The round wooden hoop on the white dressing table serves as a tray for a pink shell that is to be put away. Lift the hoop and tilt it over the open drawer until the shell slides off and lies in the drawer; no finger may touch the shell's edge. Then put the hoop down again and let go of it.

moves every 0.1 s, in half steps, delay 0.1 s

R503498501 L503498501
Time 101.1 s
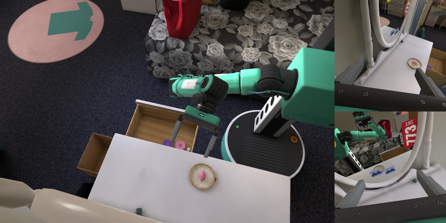C562 R507670306458537417413510549110e505721404 L625674263410540483484506599110e741717260

R503494501 L503496501
R503486503e500488500 L503488503e500490500
R503476503e500478500 L503476503e500480500
R503464503e500468500 L503464503e500468500
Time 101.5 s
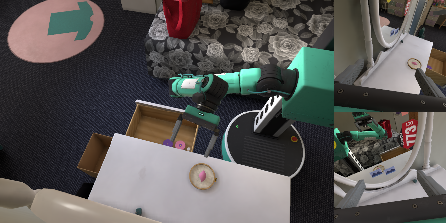C562 R507669306458538417413510549110e505720404 L625673263410540483484506599110e741716259

R503456501e498456501 L503456501e498462501
R503446501e497446503 L503448501e497454499
R503446501e497444503 L503448501e497452499
R503448501e498448501 L503450501e497454499
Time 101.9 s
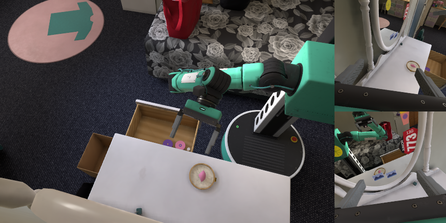C562 R507659306458538417413510549110e505711404 L625663263410540483484506599110e740707259

R503454501e500454500 L503454501e500458500
R503456501e500458500 L503456501e500458500
R503454503e500456500 L503456503e500458500
R503456503e500458500 L503458503e501460502
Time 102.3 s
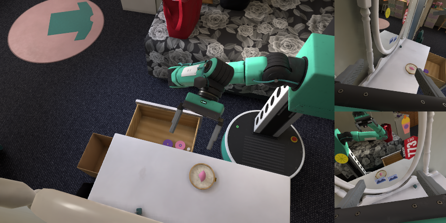C562 R507650306458538417413510549110e504701404 L625653263410540483484506599110e740698259

R503456503e500458500 L503456503e501460502
R504456501e500456500 L503456501e500460500
R504452501e498452501 L503454501e500458500
R503454501e499454503 L503454501e500458500
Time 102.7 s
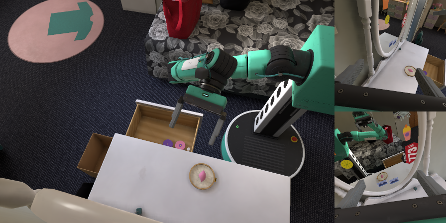C562 R507640306458538417413510549110e505692404 L625644263410540483484506599110e740688259

R503454503e501456502 L504454501e500458500
R503454503e500456500 L503454503e500458500
R503456501e500458500 L503456503e500460500
R503456501e500458500 L503458501e500460500
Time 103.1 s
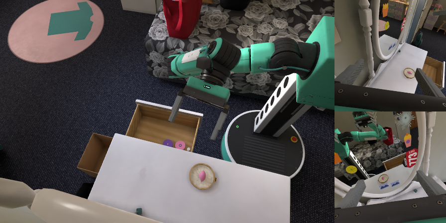C562 R507631306458538417413510549110e505683404 L625635264410540483484506599110e740679259

R503456501e500458500 L503458501e500462500
R503454503e500456500 L504456501e500460500
R503458503e501458502 L505458503e501462502
R505464503e502466499 L503464503e503466503
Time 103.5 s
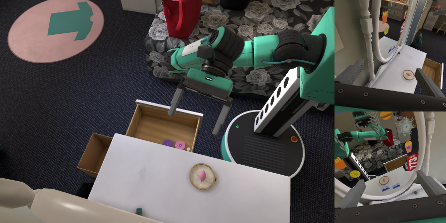C562 R507622306458538417413510549110e505674404 L625626263410540483484506599110e740670259

R504474501e504478499 L503474503e503474503
R503484501 L503486501
hold
hold
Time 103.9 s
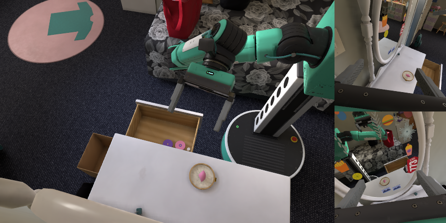C562 R507618306458538417413510549110e505669403 L625622264410540483484506599110e741664260

hold
hold
R506510500502504499500
R508526497505508496500
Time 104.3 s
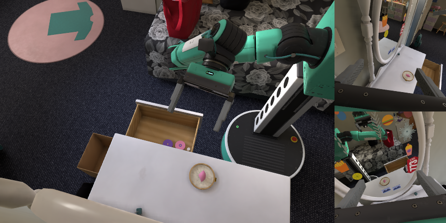C562 R507618306458538418414510549110e505669404 L625622263410540483484506599110e741664260

R509554495510516492500
R508580493513524489481
R508598493517528488500
R509606495518528490500
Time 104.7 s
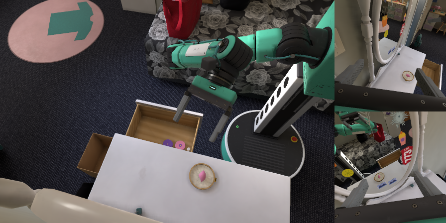C562 R508632304450547427422511561091e505668405 L625622263410540483484506599110e741664260

R509610495518526490500e496484508
R509610495516524490500e496482501
R509608495514522491500e496482495
R509608495513520494500e497496491
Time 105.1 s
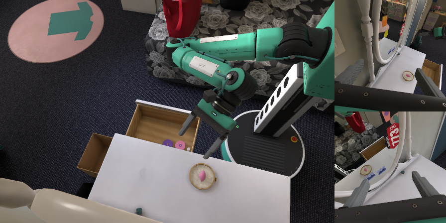C562 R510656302441559444435508576091e505665407 L625622263410540483484506599110e740664260

R507608496513520494500e501516477
R506608494511518494500e508542472
R508606493509514495500e516558472
R509606495509512497500e520566477
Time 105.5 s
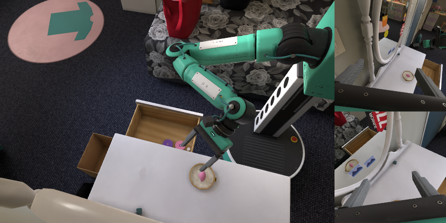C562 R511680300437566458447504585091e505668404 L625622263410540483484506599110e740664259

R509606495508512497500
R508606493506512498500
R508606493506508500500
R508606493504506501500
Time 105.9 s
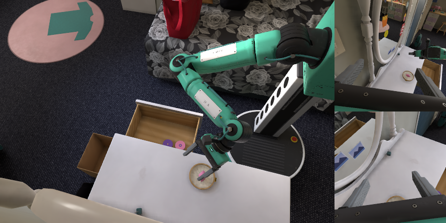C562 R512703298435569467455500589091e509681400 L625622263410540483484506599110e740664259

R507604496503506501500
R507606496e532552500
R508604493499498503500
R509606495495494504500
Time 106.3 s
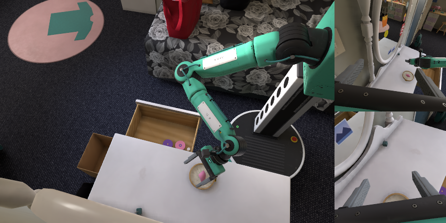C562 R513726297434569471457498590091e515692399 L625622263410540483484506599110e740664259

R507606496494492506500
R505602496494490506500
R505594496494490506500
R504578499494492506500
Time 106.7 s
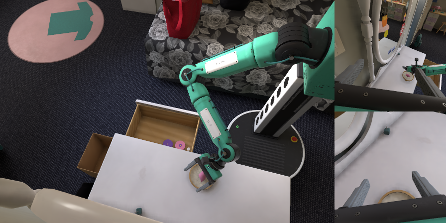C562 R514749296433565464452499588091e520699402 L625622263410540483484506599110e740664259

R504556501495494504500
R503532501
R501514502500498500500
hold
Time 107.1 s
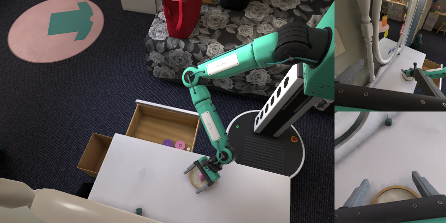C562 R515760295432562460449500586091e524703403 L625622263410540483484506599110e740664259

hold
R503496501
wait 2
R503496501
R503494501
hold
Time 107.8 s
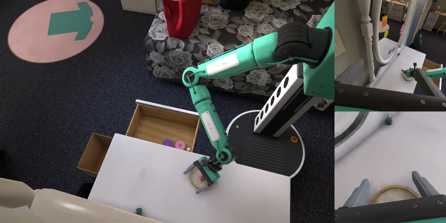C562 R515760295433562460449500586091e524703403 L625622263410540483484506599110e740664259

hold
hold
R501500502
R500504500498500501500
R497508499
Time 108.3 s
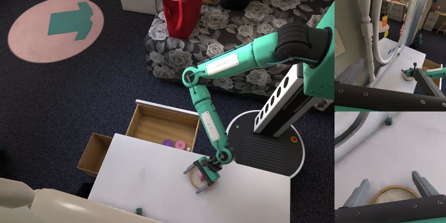C562 R514760295433562460449500586091e524703403 L625622263410540483484506599110e740664259

R497508499
R497508499
R498508501
R498508501
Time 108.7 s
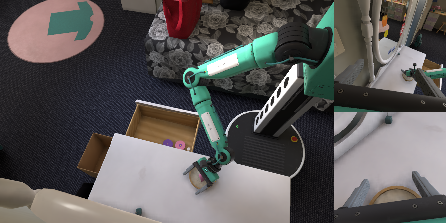C562 R514763295433562460449500586091e524704403 L625622263410540483484506599110e740664259

R501508502
R501508502
R501508502
R500508500
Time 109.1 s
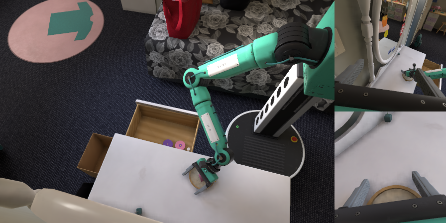C562 R513765295433562460449500586091e525704403 L625622263410540483484506599110e740664259

R502508499
R503506501
R503506501
R503510501
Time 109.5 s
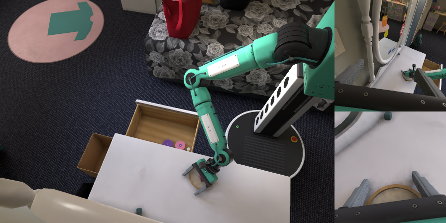C562 R513767295432562460449500586091e526705403 L625622263410540483484506599110e740664259

R501498502
hold
hold
hold
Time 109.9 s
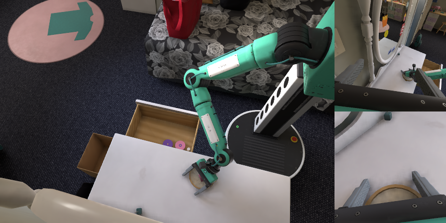C562 R513767295432562460449500586091e526705403 L625622263410540483484506599110e740664260

hold
R503498501
R505498503
R508494506
R516494509
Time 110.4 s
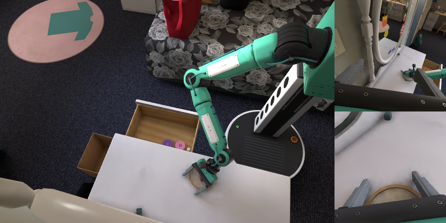C562 R513767295432562460449500586091e526705403 L625622263410540483484506599110e740664259

R526494515
R537496521
R545498527
R553500531
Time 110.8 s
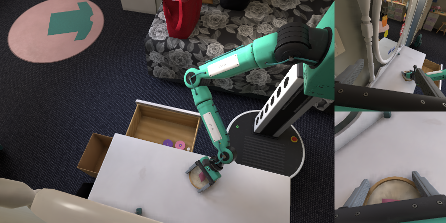C562 R518766298433562460449500586091e526706405 L625622263410540483484506599110e740664259

R556500534
R558500533
R556500534
R553500533
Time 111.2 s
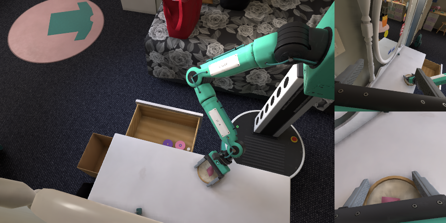C562 R529766304433562460449500586091e529708408 L625622263410540483484506599110e740664259

R547500528
R537500521
R524500515
R516500509
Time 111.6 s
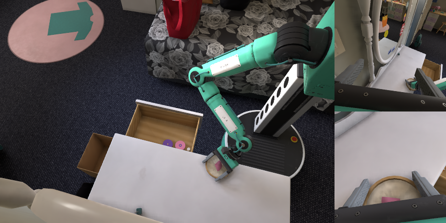C562 R539766310432562460449500586091e532710411 L625622263410540483484506599110e740664259

hold
hold
hold
R501480502
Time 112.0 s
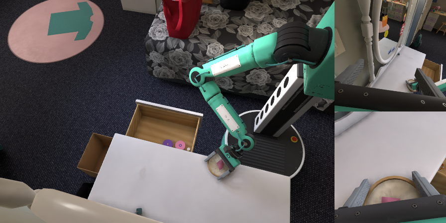C562 R541766311432562460449500586091e533710412 L625622263410540483484506599110e740664259

R503462503
R503446503487502500500
R506442506474506498461
R513450515466510499500
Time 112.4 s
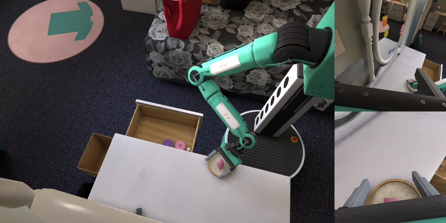C562 R541759311432561458449503586091e531708413 L625622263410540483484506599110e740664259

R519464519463512498500
R525476523463512496500
R528486527464510493500
R528492528464508493500
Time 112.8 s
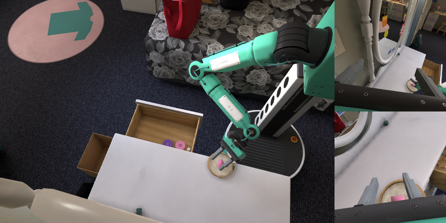C562 R545751315430550449457527586052e533707420 L625622263410540483484506599110e740664260

R528496528464508493500
R529498530463506491500
R531500530463506489500
R531500530463504489500
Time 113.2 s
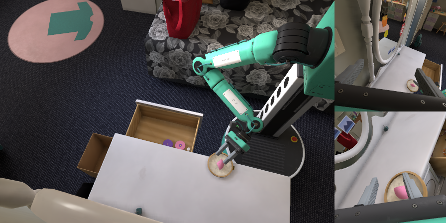C562 R551750321430540441464551578052e538708428 L625622263410540483484506599110e740664259

R531498530465502489500
R528498528464502487500
R526500527463502485500
R523504526465500484500
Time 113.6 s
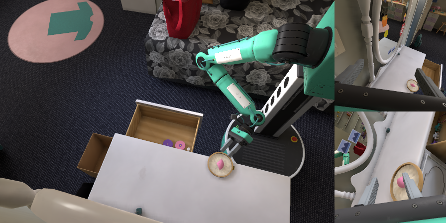C562 R557750327431530433471573562052e542707436 L625622263410540483484506599110e740664259

R523508524467498484500
R522516520466498482500
R519526519466498482500
R513534515468496481500
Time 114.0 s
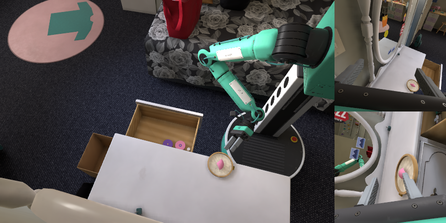C562 R561753332435520427481589541052e545706441 L625622263410540483484506599110e740664260

R509538509470494479500
R504538505471494476500
R501536504473494475500
R501524502480496479500e494504489
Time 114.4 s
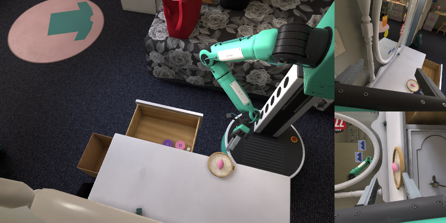C562 R563761334440512421495598519052e547707441 L625622263410540483484506599110e740664260

R501512502489498485500
hold
hold
hold
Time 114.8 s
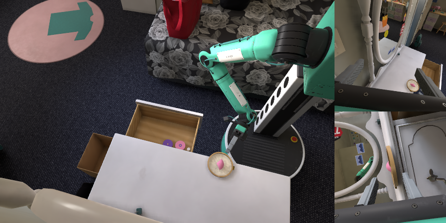C562 R563764334443511418506599509052e546707440 L625622263410540483484506599110e740664259

R491500486
R482500472
R478500467
R480500473499498498500
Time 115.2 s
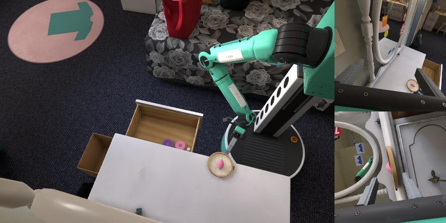C562 R562764331443511418506599509052e546708438 L625622263410540483484506599110e740664259

R487498481
R495498491500500500500
hold
hold
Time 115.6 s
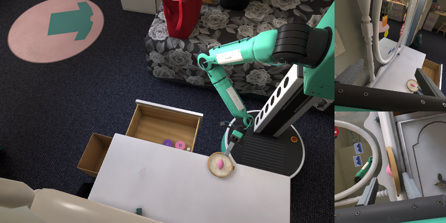C562 R558765327444511418506599509052e544708436 L625622263410540483484506599110e740664259

R501498502500500500460
R501500502500500500460
R501500502500500500460
hold
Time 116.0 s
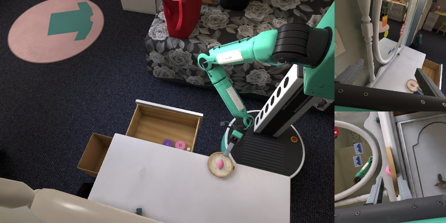C562 R558765327444511418506599509018e544708436 L625622263410540483484506599110e740664259

hold
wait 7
R503488501497500503500
R503478503495502504500
R504472511491508505500
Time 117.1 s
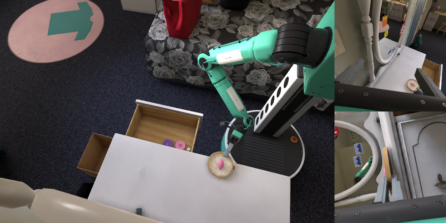C562 R558764327443510418506599508008e545708436 L625622263410540483484506599110e740664259

R504472520490516508500
R491478530492526507500
R471486539497534503500
R452492546500538500500
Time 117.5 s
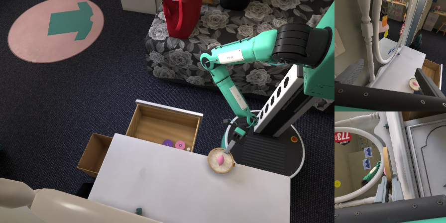C562 R558759330434503425502600502008e549710438 L625622263410540483484506599110e740664259

R439496550501538497500e515500514
R425498553501538497500e506494513
R417498553500538500500e504494511
R413498555500538500500e503494509
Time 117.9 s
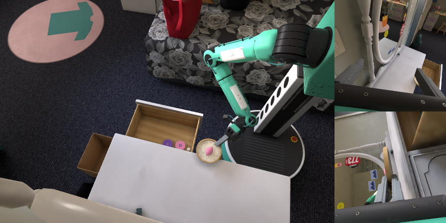C562 R545758341417505445504600502008e553710442 L625622263410540483484506599110e740664259

R409498556500540500500e503494508
R406498553500540500500e501496504
R405500551499538503500e498500501
R403500551499538503500
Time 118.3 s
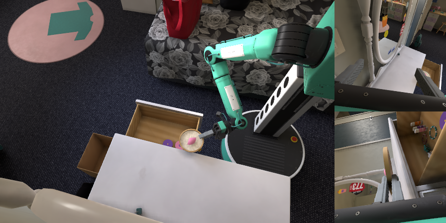C562 R526758352405505471504600501008e553708444 L625622263410540483484506599110e740664260

R403500549499538503500
R403504545501538502500
R405512543501538502500
R409522537499536496500e496520468
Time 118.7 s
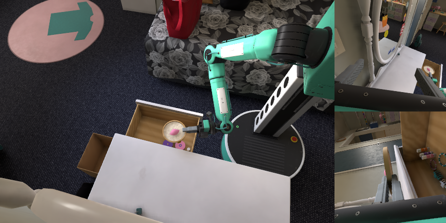C562 R505759362400503498503600500008e553709443 L625622263410540483484506599110e740664259

R418528532497536491500
R431526521497532486500
R449524513497528486500
R468516506497520491500
